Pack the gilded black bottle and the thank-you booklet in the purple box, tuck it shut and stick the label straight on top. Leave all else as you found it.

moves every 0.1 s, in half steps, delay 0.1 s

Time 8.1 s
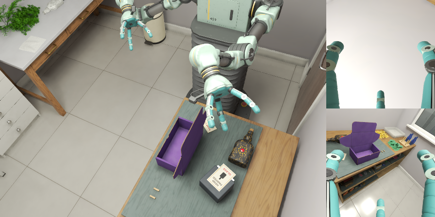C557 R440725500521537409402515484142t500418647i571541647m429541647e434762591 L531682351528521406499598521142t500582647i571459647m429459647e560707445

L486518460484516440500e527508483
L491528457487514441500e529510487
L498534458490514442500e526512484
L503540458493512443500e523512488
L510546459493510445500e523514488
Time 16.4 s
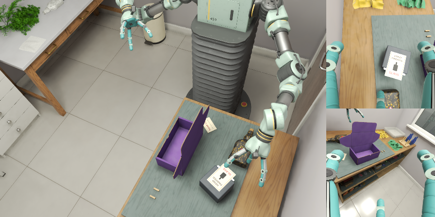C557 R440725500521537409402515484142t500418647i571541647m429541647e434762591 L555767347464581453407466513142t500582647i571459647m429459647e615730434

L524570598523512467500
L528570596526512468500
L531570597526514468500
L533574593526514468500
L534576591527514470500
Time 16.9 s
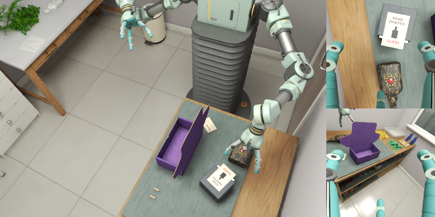C557 R441725500521537409402515484142t500418647i571541647m429541647e434762591 L560782366481593469403485517142t500582647i571459647m429459647e621731435

L535580583527514470500
L534582573528514472500
L528582562527514474500
L522570545521510480500e470528502
L513552529515506485500
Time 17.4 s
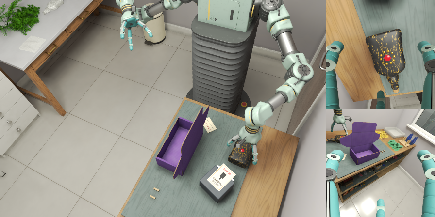C557 R441725500520537409402515484142t500418647i571541647m429541647e434762591 L568801385501600491404504527142t500582647i571459647m429459647e620736436

L506528515
L504510507503502496500
hold
hold
hold
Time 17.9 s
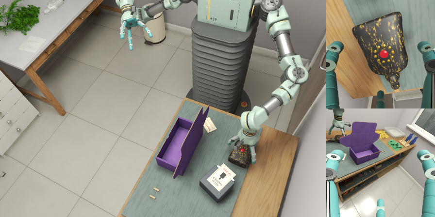C557 R440725500521537409402515484142t500418647i571541647m429541647e434762591 L569807388507600496405507530142t500582647i571459647m429459647e618738436

hold
hold
L500498500
L499498498
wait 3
L504504503
L504514503501502502500
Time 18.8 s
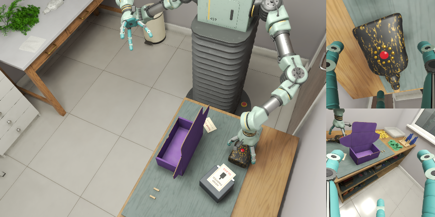C557 R440725500521537409402515484142t500418647i571541647m429541647e434762591 L569807387506600496405507530142t500582647i571459647m429459647e618738436

L505532504
L502544504501504502500
L502548504
L502544504
L502530504
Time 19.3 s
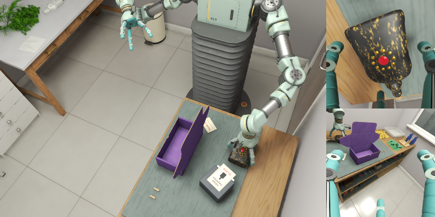C557 R440725500520537409402515484142t500418647i571541647m429541647e434762591 L569814387506600497405506531142t500582647i571459647m429459647e616741437

L501518502
L501508502
hold
hold
Lt500496500i496502500m504502500
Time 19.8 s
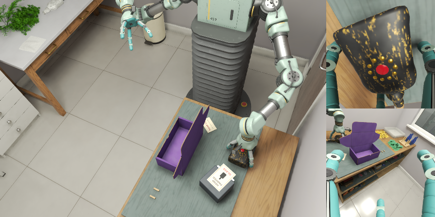C557 R440725500521537409402515484142t500418647i571541647m429541647e434762591 L569819388506600497405506531142t500580647i569460647m431460647e615744438

Lt500495500
Lt500495500i496502500m504502500
Lt500496500i496502500m504502500
Lt500497500i496502500m504502500
Lt500497500i496502500m504502500
Lt500497500i497502500m503502500
Lt500497500i497502500m503502500
Lt500497500i497502500m503502500
Lt500497500i497502500m503502500
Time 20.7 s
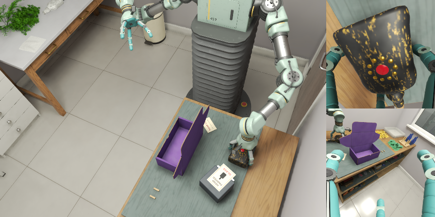C557 R440725500521537409402515484142t500418647i571541647m429541647e434762591 L569819388506600497405506531125t500571647i560465647m440465647e615744438

Lt500497500i497502500m503502500
Lt500497500i497502500m503502500
Lt500497500i496502500m504502500
Lt500497500i496502500m504502500
Lt500497500i496502500m504502500
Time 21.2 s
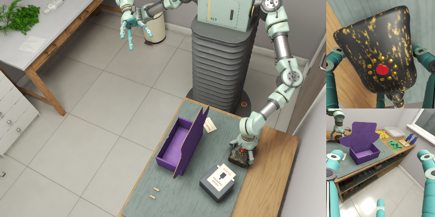C557 R440725500521537409402515484142t500418647i571541647m429541647e434762591 L569819388506600497405506531114t500566647i556467647m444468647e615744438

Lt500497500i501500500m504502500
Lt500502500i501500500m504502500
Lm504502500
Lm504502500
Lm504503500
Lm504503500
Lm504503500
Lt500497500i499501500m501500500
Lt500484500i484509501m515509499
Lt500472499i468518498m529517494
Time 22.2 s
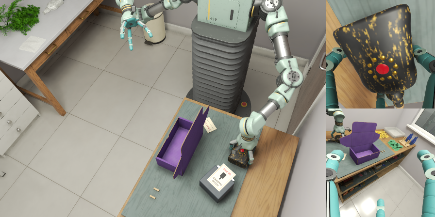C557 R440725500521537409402515484142t500418647i571541647m429541647e434762591 L569819388506600497405506531108t500566647i556468647m453473647e615744438

Lt500464496i458524492m539523487
Li465524492m536524487
Lt500464496i473524493m531526488
Lt500465496i477525494m528528489
Li477526494m527529489
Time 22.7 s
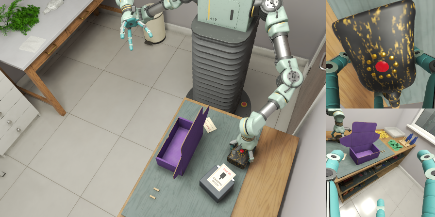C557 R440725500521537409402515484142t500418647i571541647m429541647e434762591 L569819388506600497405506531093t500564646i543469647m462472646e615744438

hold
Lt500465497i477526494m526529489
hold
Li478525494m524530489
L501494502
L501492502i479525494
Li480525494m523530489
hold
Li481525495m522531490
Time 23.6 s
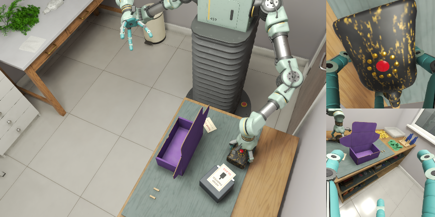C557 R440725500521537409402515484142t500418647i571541647m429541647e434762591 L569819388506600497405507531093t500565646i543471647m462474646e615744438

hold
Li483525495
L502490504
L502484504i484525495m521531489
L503468505
L501450511i485525496m520532490
L496430527
L493420551500502500500
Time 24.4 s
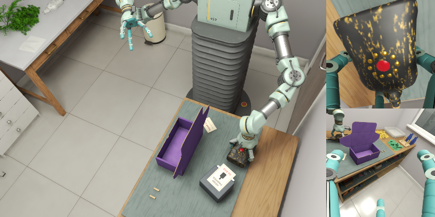C557 R440725500521537409402515484142t500418647i571541647m429541647e434762591 L569815388506600497405507531093t500566646i544472647m462474646e617742437

L488418576500504500500i487525496m519532490
L487426600501508502500e544478502
L484432612501512502500
L483436618501514502500
L481438618500514500500i488526495m518531490
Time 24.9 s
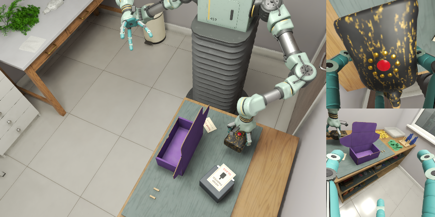C557 R441725500521537409402515484142t500418647i571541647m429541647e435762592 L566798406505600496407506536094t500566646i544472648m462475646e628734437

L480436617501514502500
L478436618501514502500
L479432615501514502500
L474430613500514500500i489526496m517530491
L469428609500514500500
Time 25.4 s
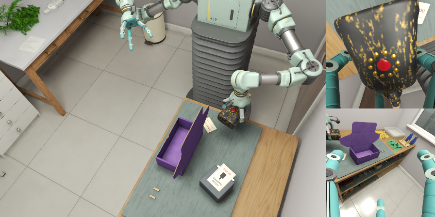C557 R440725500521537409402515484142t500418647i571541647m429541647e434762591 L562786429504600495411506545094t500567645i545473648m462475646e630730437

L461428606501514502500
L452430602501514502500
L441436594501514502500e408482485
L430444582500512500500
L431458566501508502500
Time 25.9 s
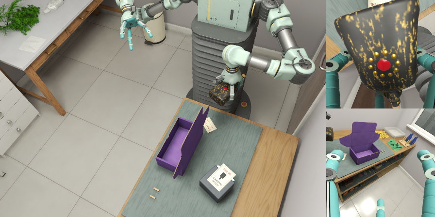C557 R440725500520537409402515484142t500418647i571541647m429541647e434762591 L553772451503600494416506554094t500567645i545473648m463475646e617723433

L440474545
L461486525501502502500
hold
L497494504
hold
